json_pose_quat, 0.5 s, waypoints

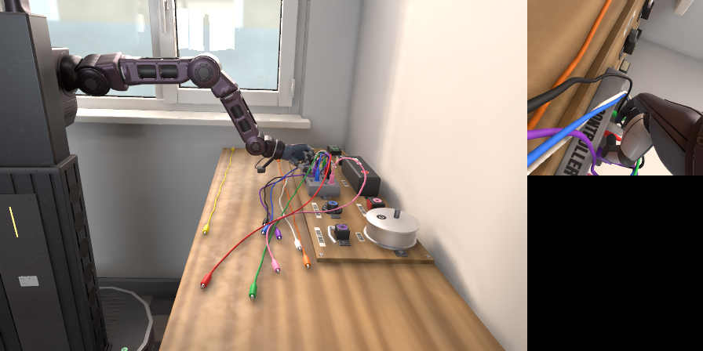R 15 -808 57, -63 -68 -38, 71 -70 6, 11, tips 14 23 91, 14 56 92, 5 37 64, -9 34 56, -18 33 49. Base. Camera -982 -534 420, 93 -11 -36, -10 -99 3
{"arm": {"position": [0.015, -0.808, 0.057], "rotation": [0.241, 0.771, 0.306, -0.504], "gripper": 0.011, "thumb": [0.014, 0.023, 0.091], "index": [0.014, 0.056, 0.092], "middle": [0.005, 0.037, 0.064], "ring": [-0.009, 0.034, 0.056], "little": [-0.018, 0.033, 0.049]}, "base": [0.000, 0.000, 0.000]}

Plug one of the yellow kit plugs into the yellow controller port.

{"arm": {"position": [0.132, -0.705, 0.074], "rotation": [0.187, 0.908, 0.217, -0.305], "gripper": 0.012, "middle": [0.005, 0.037, 0.062], "ring": [-0.009, 0.033, 0.056], "little": [-0.018, 0.034, 0.049]}}
